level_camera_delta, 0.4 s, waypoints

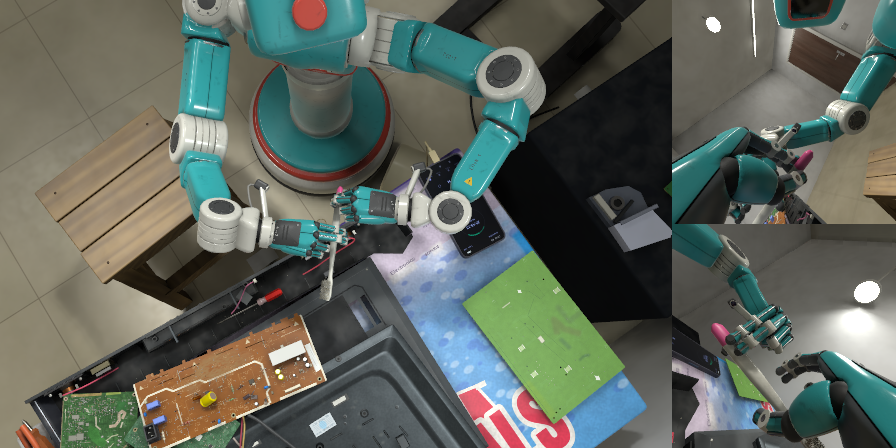R -3 926 146, 70 71 -9, 70 -70 -10, 34, tips 10 9 82, 16 52 83, 4 53 83, -7 27 42, -15 27 38. L 8 926 201, -71 71 6, 70 71 -9, 3, tips 11 -21 82, 15 -34 83, 4 -34 83, -7 -27 39, -14 -27 35. Camera 1061, 0 98 18, 100 0 0

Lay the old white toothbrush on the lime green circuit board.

R492491502500500500501t500500500i500500500m500501500r500500501l500500501 L500500500500500500497t501489496i499504498m500505497r500499499l500500500
